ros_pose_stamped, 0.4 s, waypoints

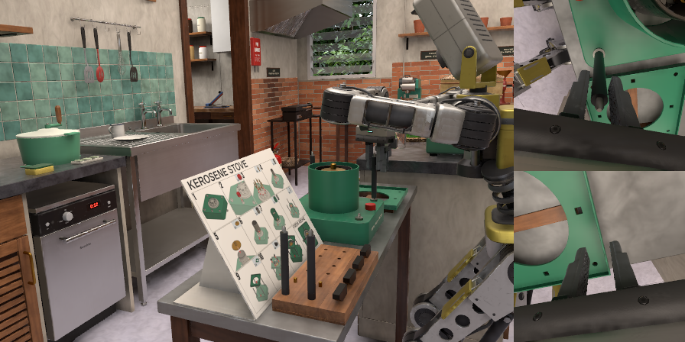R 342 -349 867, 0 0 -100, -1 -100 0, 26. L 314 -33 939, 1 0 -100, 92 -40 0, 24. Base. Camera 35 1324 1207, 44 -87 -20, -90 -44 -4
right_pose: {position: {x: 0.3423, y: -0.3492, z: 0.8674}, orientation: {x: 1.000, y: -0.003, z: -0.001, w: 0.002}}
right_gripper: {position: 0.0261}
left_pose: {position: {x: 0.3140, y: -0.0327, z: 0.9389}, orientation: {x: 0.837, y: 0.548, z: 0.003, w: 0.001}}
left_gripper: {position: 0.0239}
base: {forward: 0.0000, left: 0.0000, turn_left: 0.000}

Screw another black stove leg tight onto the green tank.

right_pose: {position: {x: 0.3426, y: -0.3495, z: 0.8678}, orientation: {x: 1.000, y: -0.003, z: -0.001, w: 0.002}}
left_pose: {position: {x: 0.3142, y: -0.0327, z: 0.9393}, orientation: {x: 0.522, y: 0.853, z: -0.001, w: -0.002}}
base: {forward: -0.0002, left: 0.0000, turn_left: 0.000}
